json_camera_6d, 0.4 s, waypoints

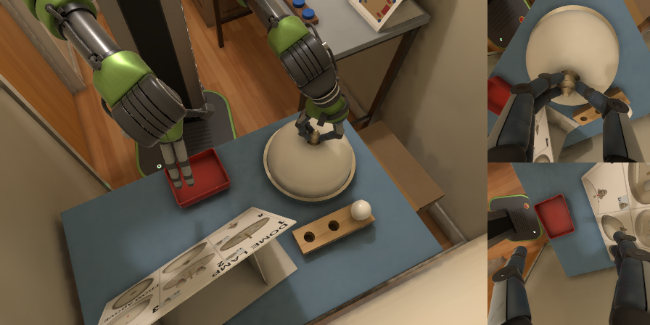R -130 -28 696, 5 46 89, 20 87 -46, 126, tips 0 -75 146, 12 74 147, -12 74 147. L 175 -67 839, -2 44 90, 91 37 -16, 14, tips 0 16 144, 12 -15 146, -12 -15 145. Base. Camera 868, -5 -46 -89
{"right": {"position": [-0.130, -0.028, 0.696], "rotation": [0.979, -0.199, 0.050, 0.200, 0.866, -0.459], "gripper": 0.126, "thumb": [0.000, -0.075, 0.146], "index": [0.012, 0.074, 0.147], "middle": [-0.012, 0.074, 0.147]}, "left": {"position": [0.175, -0.067, 0.839], "rotation": [0.404, -0.819, 0.407, 0.914, 0.372, -0.159], "gripper": 0.014, "thumb": [0.000, 0.016, 0.144], "index": [0.012, -0.015, 0.146], "middle": [-0.012, -0.015, 0.145]}, "base": [0.000, 0.000, 0.000]}

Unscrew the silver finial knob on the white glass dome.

{"right": {"position": [-0.130, -0.028, 0.696], "rotation": [0.979, -0.199, 0.050, 0.200, 0.866, -0.459], "gripper": 0.126, "thumb": [0.000, -0.075, 0.146], "index": [0.012, 0.074, 0.147], "middle": [-0.012, 0.074, 0.147]}, "left": {"position": [0.175, -0.070, 0.839], "rotation": [-0.591, -0.701, 0.399, 0.807, -0.510, 0.298], "gripper": 0.000, "thumb": [0.000, -0.008, 0.132], "index": [0.012, 0.005, 0.138], "middle": [-0.012, 0.002, 0.138]}, "base": [0.000, 0.000, 0.000]}
